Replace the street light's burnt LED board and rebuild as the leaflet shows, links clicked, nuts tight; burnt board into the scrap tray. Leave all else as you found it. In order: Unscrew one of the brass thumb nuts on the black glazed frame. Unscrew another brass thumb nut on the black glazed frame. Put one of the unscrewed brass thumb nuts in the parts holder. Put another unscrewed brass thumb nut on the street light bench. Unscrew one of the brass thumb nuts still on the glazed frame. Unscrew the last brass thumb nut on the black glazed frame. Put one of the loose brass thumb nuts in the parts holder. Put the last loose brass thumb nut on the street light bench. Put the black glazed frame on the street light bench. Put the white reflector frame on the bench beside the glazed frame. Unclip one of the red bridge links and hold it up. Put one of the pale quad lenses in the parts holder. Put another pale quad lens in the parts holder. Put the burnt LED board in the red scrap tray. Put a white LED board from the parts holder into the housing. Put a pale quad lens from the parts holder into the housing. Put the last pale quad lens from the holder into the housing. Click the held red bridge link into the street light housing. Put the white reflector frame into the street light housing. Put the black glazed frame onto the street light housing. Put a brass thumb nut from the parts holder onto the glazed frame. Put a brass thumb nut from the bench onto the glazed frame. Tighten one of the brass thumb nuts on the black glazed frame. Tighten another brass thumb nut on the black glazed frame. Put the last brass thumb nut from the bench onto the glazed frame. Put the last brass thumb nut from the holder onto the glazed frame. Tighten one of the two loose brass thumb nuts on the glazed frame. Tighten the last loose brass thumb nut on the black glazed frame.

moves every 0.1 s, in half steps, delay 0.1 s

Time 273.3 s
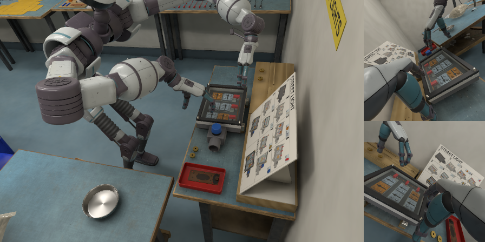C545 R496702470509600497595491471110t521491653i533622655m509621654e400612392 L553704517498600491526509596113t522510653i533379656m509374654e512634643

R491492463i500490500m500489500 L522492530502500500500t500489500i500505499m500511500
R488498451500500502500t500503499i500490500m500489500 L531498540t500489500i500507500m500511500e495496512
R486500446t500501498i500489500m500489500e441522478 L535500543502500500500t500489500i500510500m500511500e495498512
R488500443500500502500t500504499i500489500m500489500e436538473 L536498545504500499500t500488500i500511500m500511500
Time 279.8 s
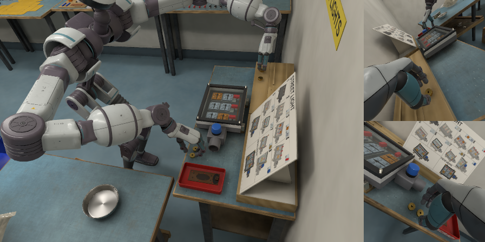C545 R485729429500600500596500472034t521531653i533585654m509585655e365635381 L588719561500600501527499596034t521469653i534415654m509415654e511643647

R500534498 L500534500e501506496
R501528498 L500530500e501504496
R500516500 L500516500e501506498
hold
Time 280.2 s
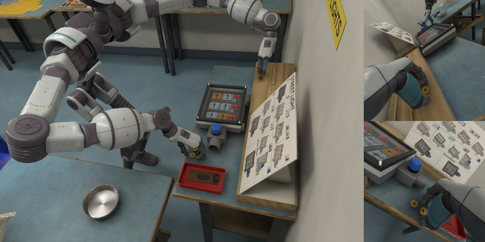C545 R485735428500600500596500472034t521531653i533585654m509585655e367637381 L588726561500600501528499596034t521469653i534415654m509415654e511644646

hold
hold
Rt500501500i500499500m500498500 Lt500499500i500501500m500501500
Rt500505500i500495500m500495500 Lt500495500i500504500m500505500
Rm500495500
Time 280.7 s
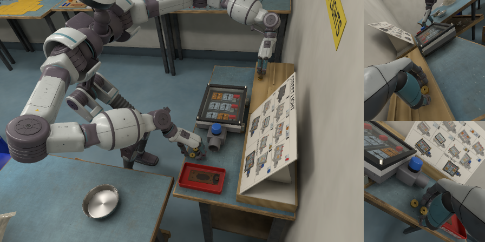C545 R485735429500600500596500472033t521531653i533585655m509585655e367637381 L588726561500600501528499596033t521469653i534416654m509415654e511645646

Ri500495500m500495500 Li500504500m500505500
Rt500503500i500495500m500495500 Lt500496500i500504500m500505500
Rt500503500i500495500m500495500 Lt500496500i500504500m500505500
Rt500503500i500495500m500495500 Lt500496500i500505500m500505500
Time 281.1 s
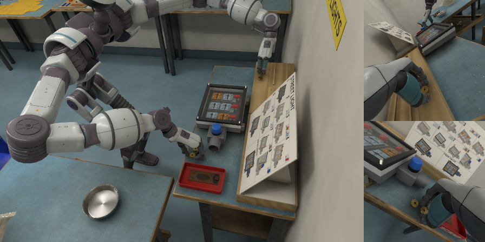C545 R485735429500600500596500472023t521536653i533579655m509579655e367637381 L588726561500600501528499596023t521465653i534420654m509421654e511645646

Rt500499500i500499500m500498500 Lt500501500i500505500m501500500
Rt501507498i500497499m500497498 Lt500501500i500505500m500499500
Rt502515496i499494498m499494497 Lt500498500i499500500m500502500
Rt502522494i498491497m499491496 Lt501489498i499502499m499506498
